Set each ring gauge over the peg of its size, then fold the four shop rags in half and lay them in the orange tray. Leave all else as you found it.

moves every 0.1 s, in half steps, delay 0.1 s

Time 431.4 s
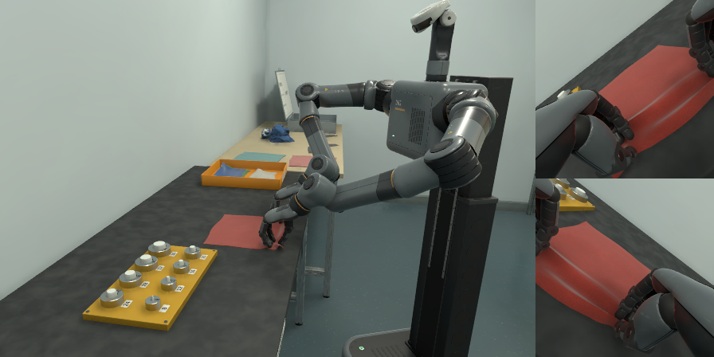C516 R515620564491599493401491511002t518538621i524554624m506558623r487553621e538524640 L508620522494599509597508475010t517468622i524443624m506440624r486443621e598542456

Ri500501500 L496506499501498502500t500497500i500499500m500501500r500501500
R498508501501500498500i500503500m500501501r500503500 L494506500502498506500t500500501i500496501m500498501r500497500
R498506501501500496500t499496502i500504500m500502501r499506500 L493504498502500508500t500503501i501491501m500494501r499492500
R496506501500500494500t499495502i500503501m500501501 L493504498502500508500t500501501i501494501m500496501r499494500
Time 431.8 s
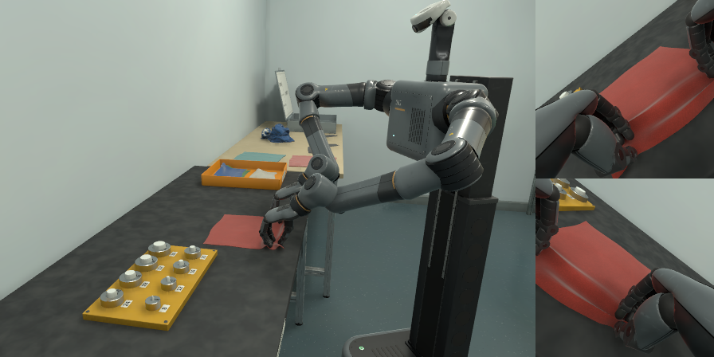C516 R515620564491599494401492511003t518537622i524556624m506557624r487554621e538524640 L508620522492599509596510476010t517468623i524443624m506441624r487443621e599543456

Rt499496501i500500501r500501500 L493506498502500508500t500504500i501493501m500494500r499492500
Rt500502500i500496499m500499500r500495500 L493506498502500506500t499501500i500498500m500499500r500497500
R499506502499500498500t501509497i499491497m500497499 L493506498t499505500i501495500m500495500r499494500
Rt501515495i499490496m500495498 L491506498t498501500i500499500m500499500r500499500
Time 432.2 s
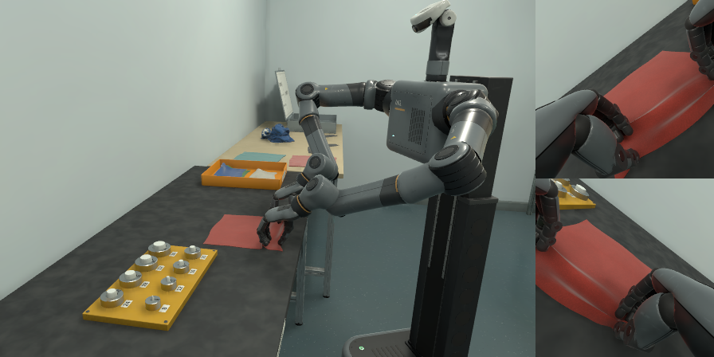C516 R514620564493600494401494511003t517537622i524556624m506557624r487555621e538523640 L507619522487599511596515476021t518473624i525436625m506435625r486435621e601546456

Rt502519492i499489495m500494497r500498500 L491506498t498506499i501494500m500494500r499494500
Rt502519492m500494498 L494506500t498502499i500499500m500499500r500499500
Rt502519492i499489495r500499500 L493508498499500498500t498504499i500496500m500496500r500496500
R498504501 L495508497499500496500e487488504
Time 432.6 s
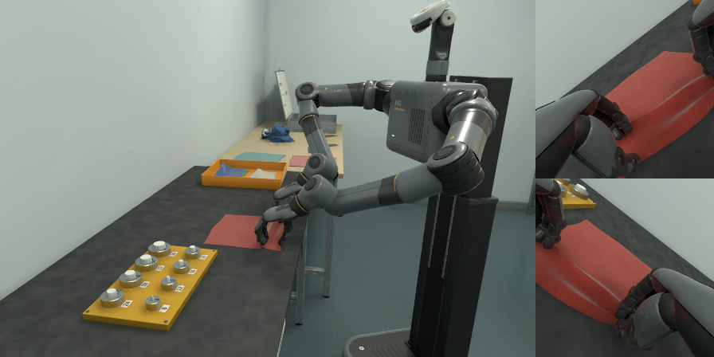C516 R514620564494600493401495511000t517540621i524554623m506555623r487552621e538523640 L505619522488599511596515476030t517478623i525432624m506431625r485431621e600546456

Rm500494498r500499500 L495508497498500492500e483484505
Rt502519492i499488496r500499500 L495508497497500488500e479480506
L495510497497500488500r500499500
Ri499488495r500499500 L495510497495500489500t498501501
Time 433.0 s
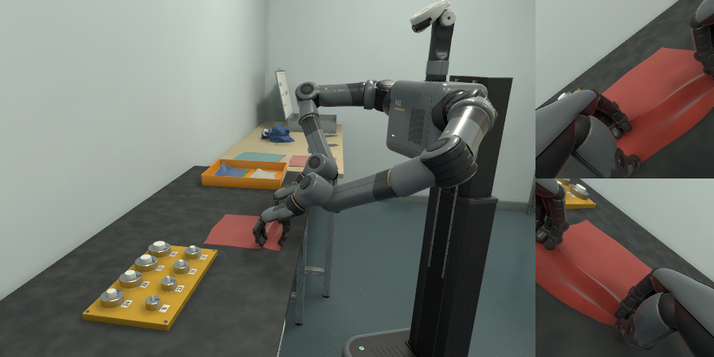C516 R514620564494600493401495511000t517541622i524553624m506555623r487551621e538523640 L505620522494599510597508475033t517479623i526429625m506429624r485429621e596542457

Rt503520491i499487494m500493497r500499500 L497510497495500491500t500498501i500502500m500501500r500505500
Lt500493500i500504500m500502500r501506500
Rr500499500 Lt500490498i500505499m500503499
Lt500491498r500504500
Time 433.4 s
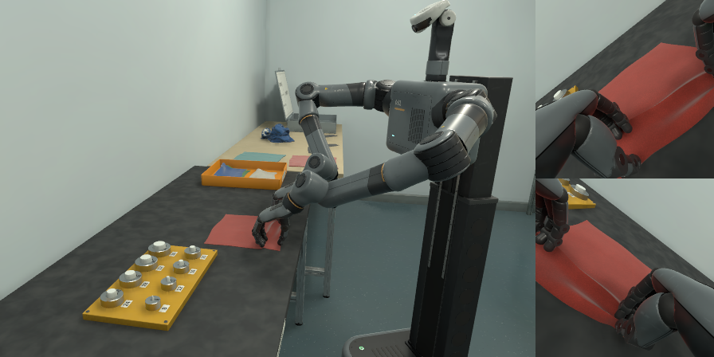C516 R514620564494600493401494511000t517541622i524553624m506554623r487550621e538523640 L505620522499600508597503475030t517478624i525432625m506431624r486434621e593539458

Lt500495500i500501500m500502500
Lt500498500
Ri499487495
Lt499498500r500501500
L499508498i500499500r500500499
Rt503521491 L501508498t499500500r500497500
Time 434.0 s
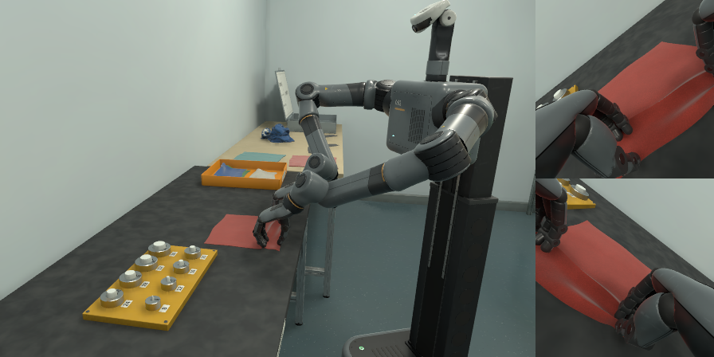C516 R514620564494600493401494511000t517540622i524553624m506554623r487550621e538523640 L505620522499600507597503475026t518476623i525434624m506433624r486437621e593539458

L503508497t500494499i500502500m500501500r500502500
L503508497t500489498i500506499m500503499
Ri499487494r500499500 L505508496t501481495i499510497m500505498
L503508497t502476493i499513496m500507498r500502500
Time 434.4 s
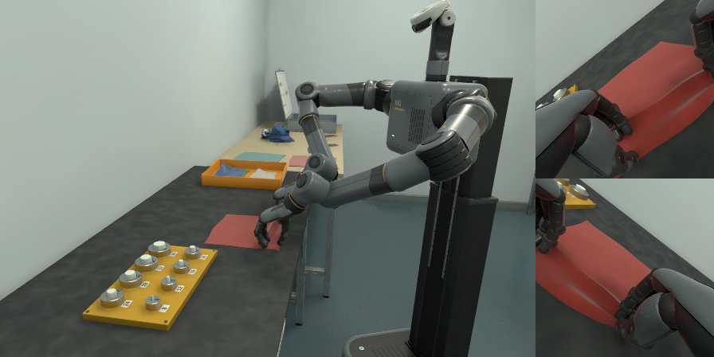C516 R514620564494600493401494511000t517541622i524553624m506554624r487550621e538523640 L506620522499600507597503475020t517473623i525437624m506435624r486438621e593539458

L501506498501500502500t502479493i499510497m500506499r500502500
L503504497i499507498m500506499r500502500
L505504496501498502500t501491497i499508498m500505499r500503500
L505504496i499508498m500505499r500503500
